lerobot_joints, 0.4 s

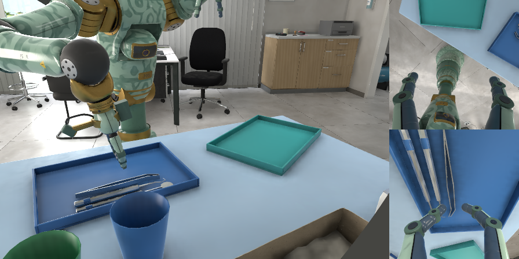R joints 54 72 -54 87 88 -81 -145, 394 -366 954, 8 19 -98, -91 42 0, 18, tips 0 -15 97, 0 14 97. L joints 123 10 -91 85 -61 96 -14, 355 -46 1191, 0 0 -100, 0 -100 0, 83, tips 0 50 96, 0 -49 97. Torso joints 425. Camera 755 -636 1185, -55 74 -37, 80 60 1
{"right_j1.pos": 54.3, "right_j2.pos": 71.9, "right_j3.pos": -53.6, "right_j4.pos": 86.5, "right_j5.pos": 88.5, "right_j6.pos": -81.4, "right_j7.pos": -145.1, "right_grip.pos": 21, "right_thumb_x.pos": 0.0, "right_thumb_y.pos": -14.6, "right_thumb_z.pos": 96.6, "right_index_x.pos": 0.0, "right_index_y.pos": 14.2, "right_index_z.pos": 96.7, "left_j1.pos": 123.1, "left_j2.pos": 10.4, "left_j3.pos": -91.4, "left_j4.pos": 85.4, "left_j5.pos": -61.0, "left_j6.pos": 96.2, "left_j7.pos": -13.7, "left_grip.pos": 100, "left_thumb_x.pos": 0.0, "left_thumb_y.pos": 49.7, "left_thumb_z.pos": 96.4, "left_index_x.pos": 0.0, "left_index_y.pos": -49.3, "left_index_z.pos": 96.7, "t1.pos": 424.8}

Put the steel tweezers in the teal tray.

{"right_j1.pos": 53.8, "right_j2.pos": 72.0, "right_j3.pos": -53.7, "right_j4.pos": 86.4, "right_j5.pos": 88.7, "right_j6.pos": -80.7, "right_j7.pos": -146.1, "right_grip.pos": 21, "right_thumb_x.pos": 0.0, "right_thumb_y.pos": -14.2, "right_thumb_z.pos": 96.9, "right_index_x.pos": 0.0, "right_index_y.pos": 14.4, "right_index_z.pos": 96.8, "left_j1.pos": 123.0, "left_j2.pos": 10.4, "left_j3.pos": -91.4, "left_j4.pos": 85.4, "left_j5.pos": -61.0, "left_j6.pos": 96.2, "left_j7.pos": -13.7, "left_grip.pos": 100, "left_thumb_x.pos": 0.0, "left_thumb_y.pos": 49.7, "left_thumb_z.pos": 96.4, "left_index_x.pos": 0.0, "left_index_y.pos": -49.3, "left_index_z.pos": 96.7, "t1.pos": 424.8}
